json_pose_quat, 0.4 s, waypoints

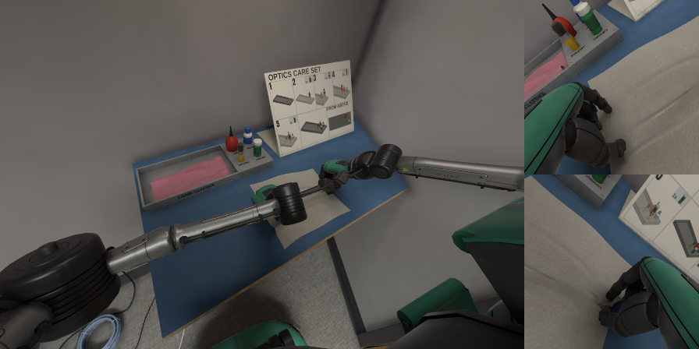R 417 -403 17, -1 0 -100, 100 8 -1, 6, tips 15 34 125, 15 65 127, 7 44 74, -10 40 66, -21 39 60. L 398 -205 15, -1 -13 -99, -100 -3 1, 23, tips 15 -28 124, 15 -87 125, 7 -44 74, -10 -40 66, -22 -39 59. Base. Head -23 40. Camera 125 -32 493, 64 -29 -71, -38 -92 4
{"right": {"position": [0.417, -0.403, 0.017], "rotation": [0.004, -0.677, -0.736, 0.005], "gripper": 0.006, "thumb": [0.015, 0.034, 0.125], "index": [0.015, 0.065, 0.127], "middle": [0.007, 0.044, 0.074], "ring": [-0.010, 0.040, 0.066], "little": [-0.021, 0.039, 0.060]}, "left": {"position": [0.398, -0.205, 0.015], "rotation": [0.050, 0.718, -0.693, 0.042], "gripper": 0.023, "thumb": [0.015, -0.028, 0.124], "index": [0.015, -0.087, 0.125], "middle": [0.007, -0.044, 0.074], "ring": [-0.010, -0.040, 0.066], "little": [-0.022, -0.039, 0.059]}, "base": [0.000, 0.000, 0.000], "head": [-0.393, 0.696]}

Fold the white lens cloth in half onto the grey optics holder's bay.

{"right": {"position": [0.409, -0.404, 0.013], "rotation": [0.008, -0.677, -0.736, 0.008], "gripper": 0.000, "thumb": [0.016, 0.049, 0.120], "index": [0.018, 0.043, 0.120], "middle": [0.007, 0.044, 0.070], "ring": [-0.010, 0.040, 0.062], "little": [-0.020, 0.039, 0.056]}, "left": {"position": [0.390, -0.205, 0.013], "rotation": [0.053, 0.718, -0.693, 0.037], "gripper": 0.009, "thumb": [0.016, -0.039, 0.122], "index": [0.016, -0.073, 0.125], "middle": [0.007, -0.044, 0.072], "ring": [-0.010, -0.040, 0.063], "little": [-0.021, -0.039, 0.057]}, "head": [-0.391, 0.694]}
